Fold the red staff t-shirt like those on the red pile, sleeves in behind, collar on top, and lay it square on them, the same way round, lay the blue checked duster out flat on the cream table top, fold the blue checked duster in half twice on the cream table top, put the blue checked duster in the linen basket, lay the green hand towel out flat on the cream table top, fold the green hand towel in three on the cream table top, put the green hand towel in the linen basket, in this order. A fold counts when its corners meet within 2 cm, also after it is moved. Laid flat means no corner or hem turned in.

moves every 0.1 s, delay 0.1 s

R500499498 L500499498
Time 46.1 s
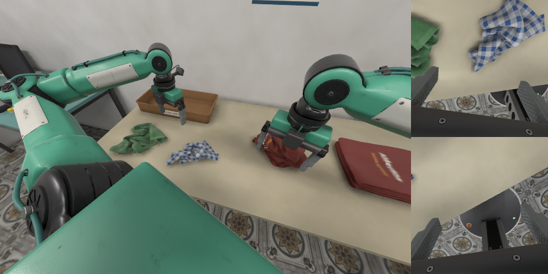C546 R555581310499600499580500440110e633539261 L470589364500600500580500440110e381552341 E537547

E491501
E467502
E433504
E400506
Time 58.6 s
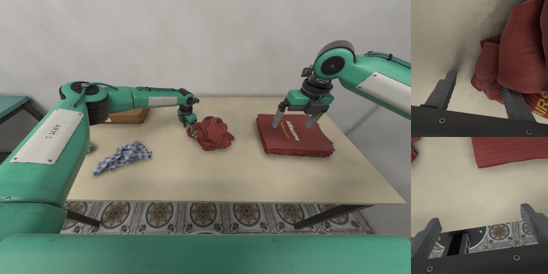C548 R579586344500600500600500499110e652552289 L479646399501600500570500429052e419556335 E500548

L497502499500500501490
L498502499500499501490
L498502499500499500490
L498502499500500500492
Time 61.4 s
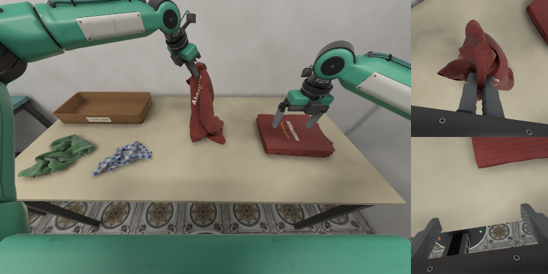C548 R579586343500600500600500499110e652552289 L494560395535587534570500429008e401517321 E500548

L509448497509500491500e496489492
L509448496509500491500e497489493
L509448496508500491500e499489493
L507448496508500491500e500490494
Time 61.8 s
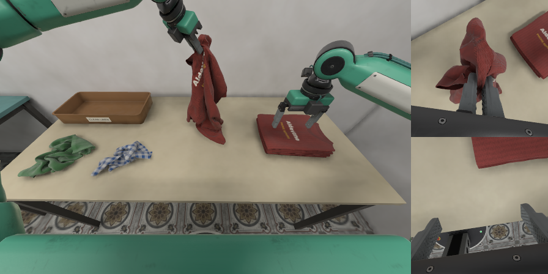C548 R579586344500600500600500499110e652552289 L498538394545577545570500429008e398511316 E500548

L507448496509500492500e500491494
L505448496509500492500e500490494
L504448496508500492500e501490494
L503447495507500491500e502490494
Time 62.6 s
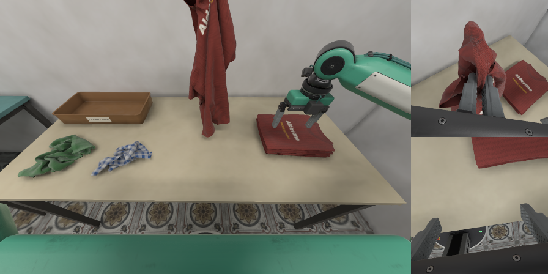C548 R579586344500600500600500499110e652552289 L503493392560553560571501429008e399501310 E500548

L500448494507501492500e506491496
L500451494507501493500e507492497
L499455495506500494500e508492498
L499463496505500495500e507494498
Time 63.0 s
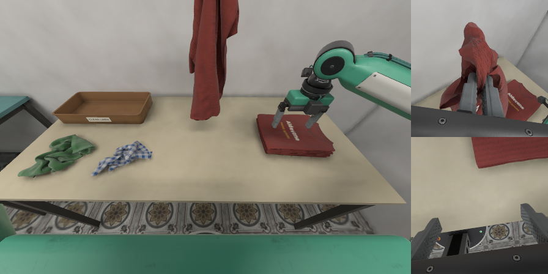C548 R579586344500600500600500499110e652552289 L503474390565542564570500429008e401496307 E500548

L499473496504500496500
L499486497502500497500
hold
hold
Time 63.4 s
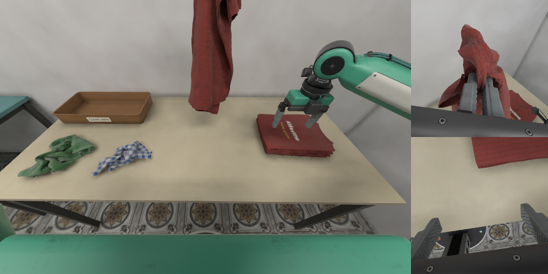C548 R579586344500600500600500499110e652552289 L503463389567535566570500429008e403494306 E500548

hold
hold
hold
L499499497
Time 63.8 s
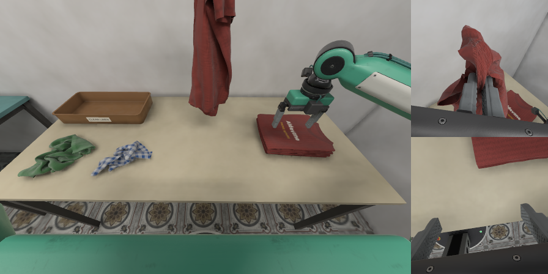C548 R579586344500600500600500499110e652552289 L503463389567535566570500429008e403494306 E500548

hold
hold
hold
E500492
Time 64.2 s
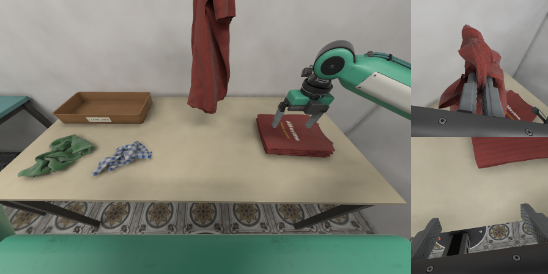C548 R579586344500600500600500499110e652552289 L503463389567535566570500429008e403494306 E500548

E500468
E500437
E500414
E500410
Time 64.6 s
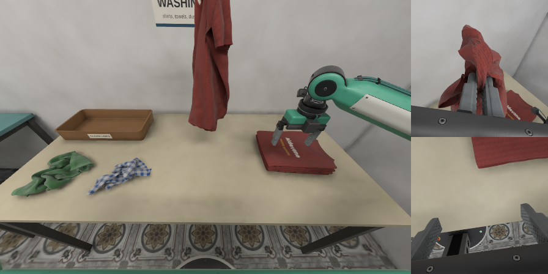C539 R579588342500600500600500499110e652555287 L503466387567535566570500429008e403497304 E500539

E500430
hold
hold
hold
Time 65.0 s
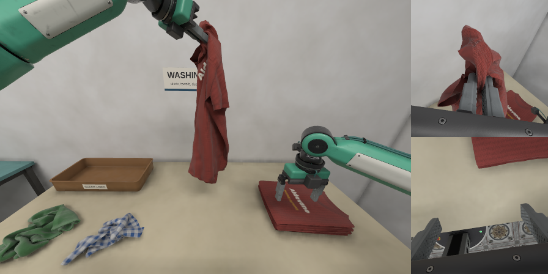C522 R579594339500600500600500499110e652560284 L503471385567535566570500429008e403502302 E500523

hold
hold
hold
hold
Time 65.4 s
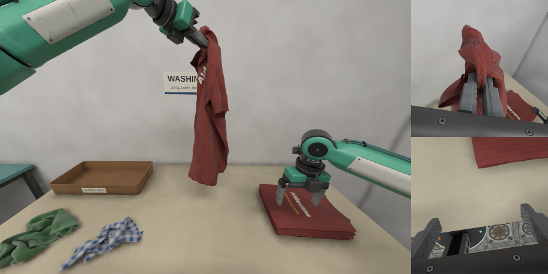C522 R579594339500600500600500499110e652560284 L503471385567535566570500429008e403502302 E500522

hold
hold
hold
hold
hold
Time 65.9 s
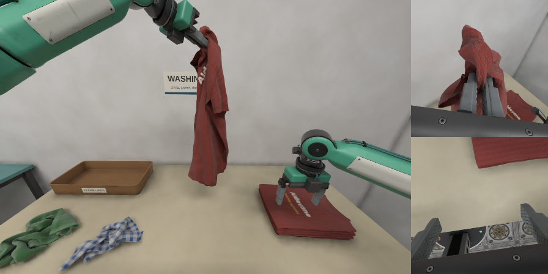C522 R579594339500600500600500499110e652560284 L503471385567535566570500429008e403502302 E500522

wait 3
R498492503503497501470
R497483507506494502500
R496474511510491503500
R494469514512488504500e501492498
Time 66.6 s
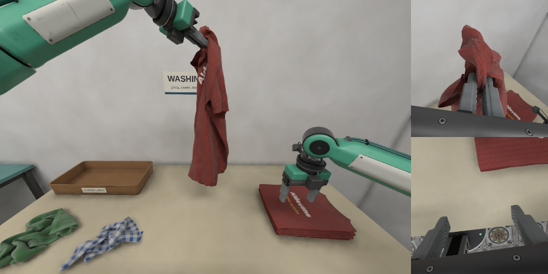C522 R579591341498600504600502504080e652560284 L503471385567535566570500429008e403502302 E500522

R494467515513487504500e500492499
R494467515513487504500e500493499
R494467516513488504500
R494466515513488505500 L498499499
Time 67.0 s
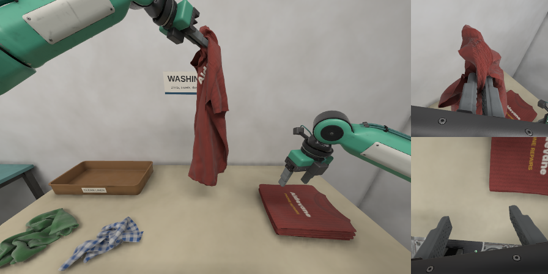C522 R576577348489597521597506523080e652556283 L503471384567535566570500429008e403502302 E500522

R493466515513487505500
R493466515513487504500
R493466514513487504500
R493466514513487505500
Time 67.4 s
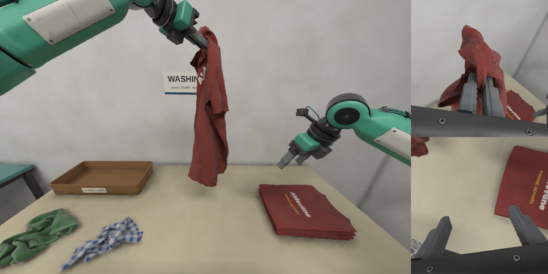C522 R574563355477590536591506542080e652555283 L503471385567535566570500429008e403502302 E500522

R492466514513487505500
R491467513513488505500e498495502
R489467512512488506500e498497503
R488467511511488508500
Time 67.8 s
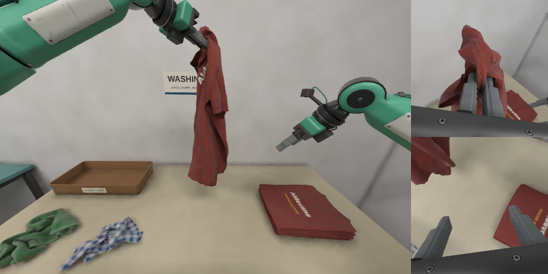C522 R571549362463580547580503559080e651553284 L503471385567535566570500429008e403502302 E500522

R487469510509487510500
R485469509508487511500
R484469508507487512500
R484470508507488512500
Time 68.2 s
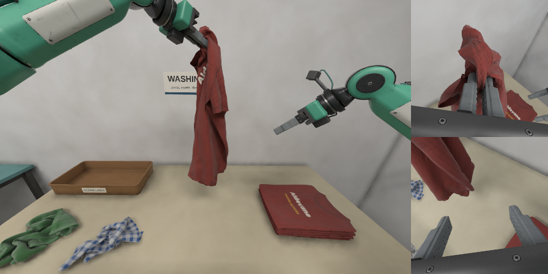C522 R566535367443567548567504574080e650554287 L503471385567535566570500429008e403502302 E500522

R484470508507488512500
R484470507507487512500
R484469507508487512500e487503518
R484469507508487512500e486501518
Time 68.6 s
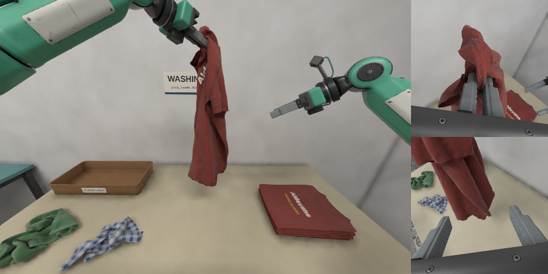C522 R559523370424550541551507586080e646556293 L503471385567535566570500429008e403502302 E500522

R485469506507487512500e483503521
R485470506507488511500
R486472506507489511500
R487474505506489510500
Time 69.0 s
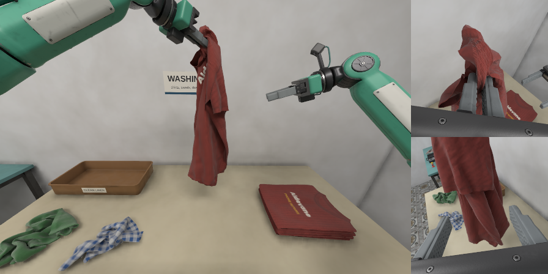C522 R553510374410532529532504595080e639557301 L503471385567535566570500429008e403502302 E500522

R490479503505491508500
R492484502504494506500
R496490500502497504500
hold
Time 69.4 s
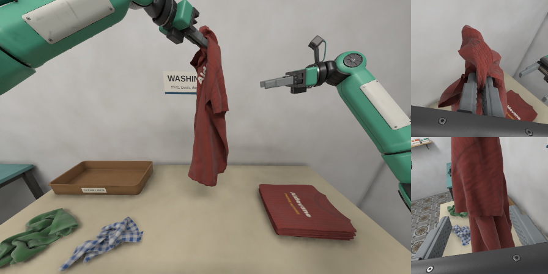C522 R549501376404518519519500598080e632558308 L503471385567535566570500429008e403502302 E500522

hold
R499499498
hold
hold
R498499498
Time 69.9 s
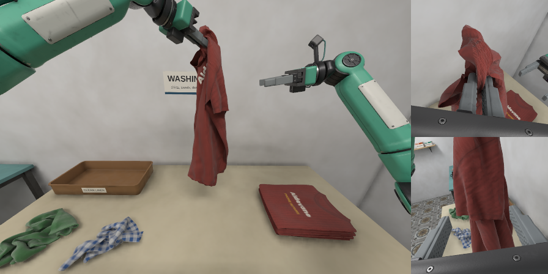C522 R549500376403517518518500598080e631558309 L503471384567535566570500429008e403502302 E500522

R497498498
hold
hold
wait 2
R498499496500499500500 L500499495501503500500
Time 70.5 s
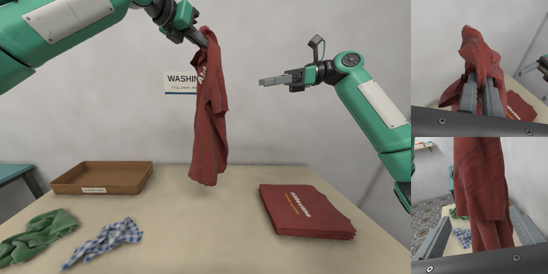C522 R549500376403517518518500598080e631558309 L503471384567535566570500429008e403502302 E500522

R498498493500497500500 L500499490501507499500
R497497490500496499500 L500499487500511499500
R496496489501495499500 L500499484500514500500
R496495488501495500500 L500499483500515500500
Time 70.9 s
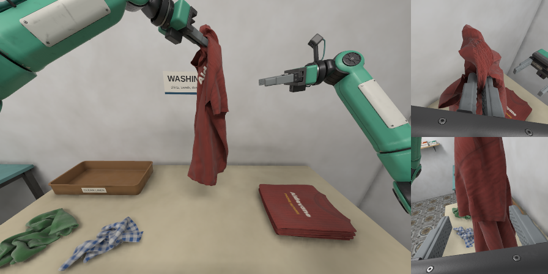C522 R548500375403517515516501599080e631558309 L504471382571534561565500424008e401505303 E500522

R497496488500495500500e497497503 L501498482500516499500
R497496488500494500500e497498502 L501499482500516499500
R497496488500494500500 L501499482500515500500
R497496488500495500500 L501499482500515500500e505510509
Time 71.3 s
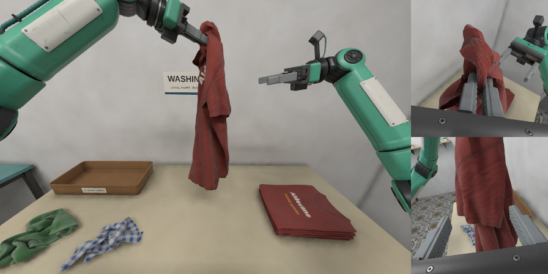C522 R547498370402517507507500600080e630557310 L504471375584534541544500410008e400511308 E500522

R497495488500495500500 L501499482500515500500
R496496488500494500500 L500499482500515500500
R496496488500494500500 L500499483500515499500
R497496488500495500500 L500499482500516499500
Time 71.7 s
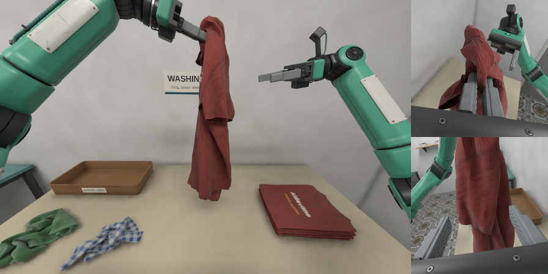C522 R546496365402517499499500600080e629557311 L505471368591534522524500403008e402515311 E500522

R497495488500495500500 L500499482500516500500
R497496488500494500500 L500499481500515500500
R497496488500494500500 L500499482500515500500e511504507
R497496488500495500500 L499499482500515500500e512504507
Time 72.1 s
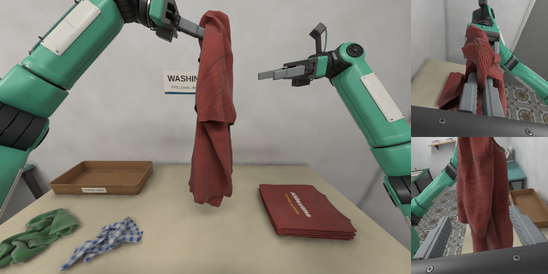C522 R545495360402517491491500600080e627556312 L505471360594534501501500400008e406518315 E500522

R497496488500495500500 L498499482500515500500e516507510
R497496488500495500500 L499500481500516499500e520511513
R497496489500495500500 L499499483500515499500e520509511
R497496489500495500500 L499499484500514500500e521507510
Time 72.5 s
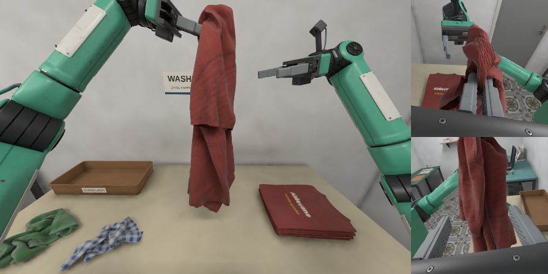C522 R544494356403517483483500599080e626556313 L505471353592534480478500402008e411521318 E500522

R498496489500495500500 L498499484500513500500e520506509
R498497491501496500500 L498499486500511500500e517505507
R498498493500497500500 L498499490500508500500
R498498496 L498499494500504500500
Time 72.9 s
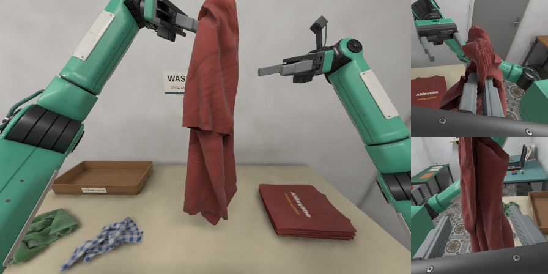C522 R544493352404517477476500597080e624556314 L505471347586534463461500408008e418524322 E500522

hold
hold
hold
R499499498
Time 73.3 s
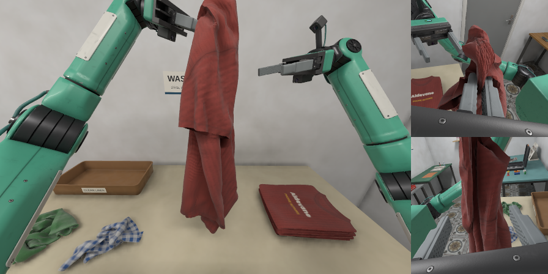C522 R544493352405517475475500597080e624556314 L504471346585534460457500410008e419524322 E500522

hold
hold
hold
hold
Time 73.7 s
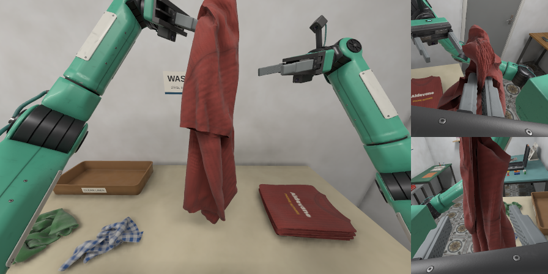C522 R544492352405517475475500597080e624556314 L504471346585534460457500409008e419524322 E500522

hold
hold
hold
hold
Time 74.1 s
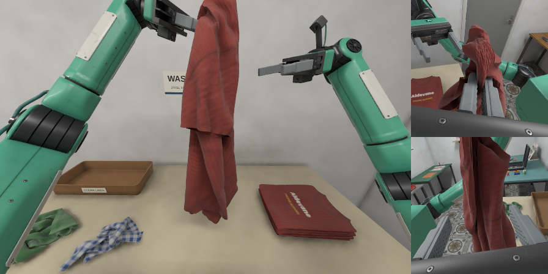C522 R544493352405517475475500597080e624556314 L504471346585534460458500409008e419524322 E500522

hold
hold
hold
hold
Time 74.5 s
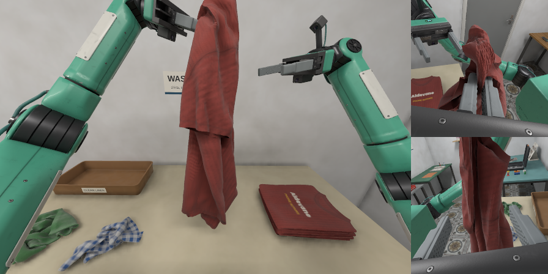C522 R544493352405517475475500597080e624556314 L504471346585534460458500409008e419524322 E500522

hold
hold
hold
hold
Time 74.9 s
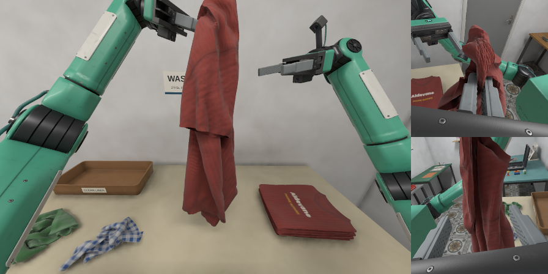C522 R544493352405517475475500597080e624556314 L504471346585534460458500409008e419524322 E500522

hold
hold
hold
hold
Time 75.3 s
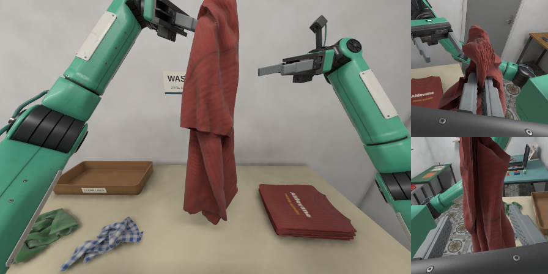C522 R544493352405517475475500597080e624556314 L504471346585534460458500409008e419524322 E500522

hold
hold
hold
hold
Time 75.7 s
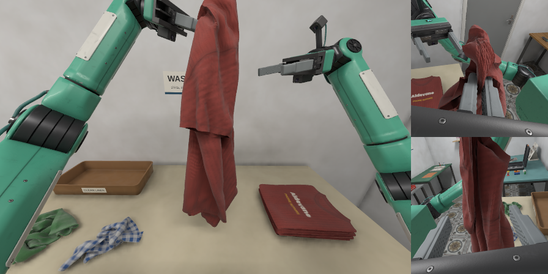C522 R544493352405517475475500597080e624556314 L504471346585534460457500409008e419524322 E500522

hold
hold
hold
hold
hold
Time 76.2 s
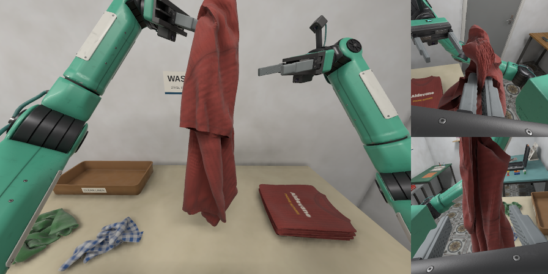C522 R544493352405517475475500597080e624556314 L504471346585534460458500409008e419524322 E500522

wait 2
R494496496501500500468
R488493493
R481489489500501500500
R478487487e495491502
R477486486500502500500
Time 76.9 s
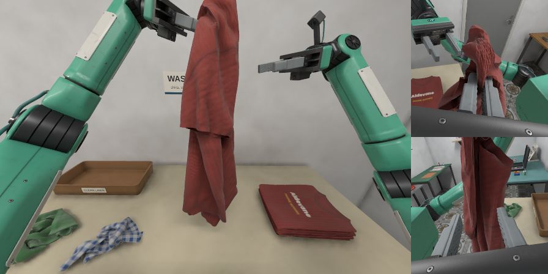C522 R539490349404517476476500597048e623554315 L504471346585534460457500409008e419524322 E500522

R477486487
R476488488500501500500
R475491489500501500500
R474495490
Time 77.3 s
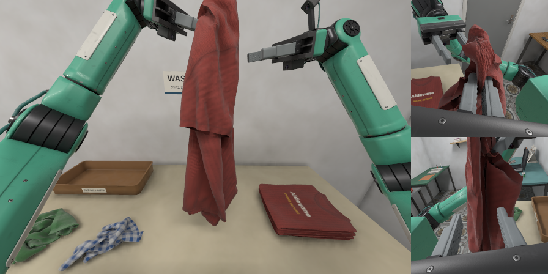C522 R530484345404517478478500597048e620550316 L504471346585534460457500409008e420523322 E500522

R473499491e491496505
R474502492
R477503493
R481503495
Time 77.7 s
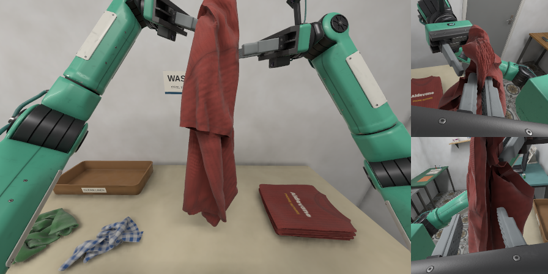C522 R519484341404517478478500598048e617548318 L504471346585534460457500409008e420523322 E500522

R486502496
R493501497
hold
hold
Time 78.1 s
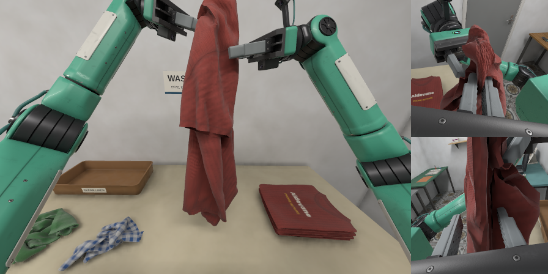C522 R513485340404517478478500598048e614548319 L504471346585534460457500409008e420523322 E500522

hold
R499499498
hold
hold
hold
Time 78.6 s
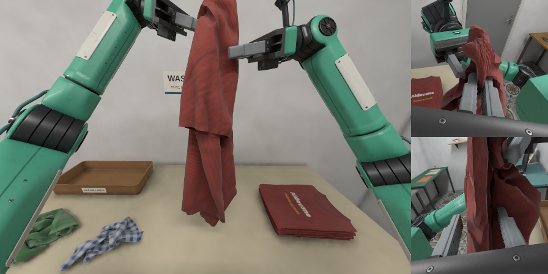C522 R513485340404517478478500598048e614548320 L504471346585534460457500409008e420523322 E500522

hold
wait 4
R499499498500500500460
R499499498500500500460
R500499499500500500460
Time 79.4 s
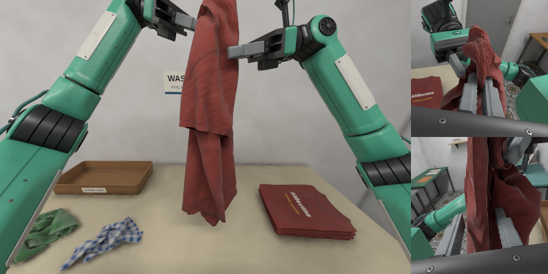C522 R513485340404517478478500598032e614548320 L504471346585534460457500409008e420523322 E500522

R500499499500500500490
R499499498500500500495
R499499498
hold
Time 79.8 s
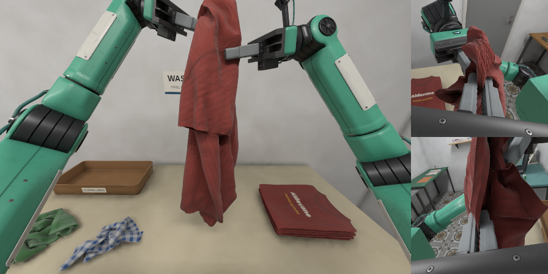C522 R513485340404517478478500598003e614548320 L504471346585534460457500409008e420523322 E500522

hold
hold
hold
hold
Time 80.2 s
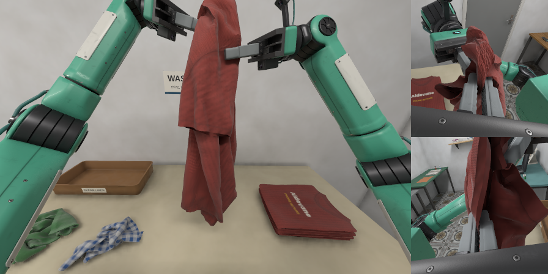C522 R513485340404517478478500598003e614548320 L504471346585534460457500409008e420523322 E500522

hold
R500500498
hold
hold
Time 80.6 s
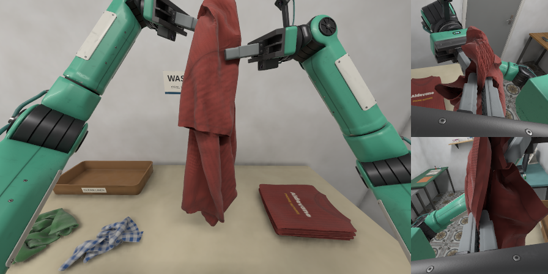C522 R513485340404517478478500598003e614548320 L504471346585534460457500409008e420523322 E500522

hold
L495497500500500500540
L490495503500500500540
L484493505500501500540
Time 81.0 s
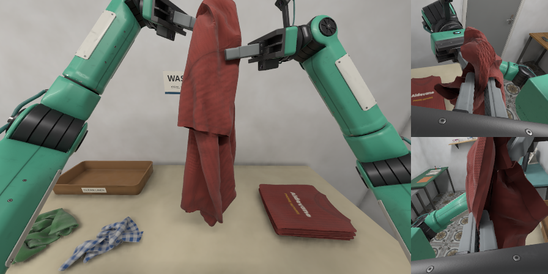C522 R513485340404517478478500598003e614548319 L503470347585535460458500409024e420523322 E500522

L481492507500501500525
L479492508
L479492508
L479491507
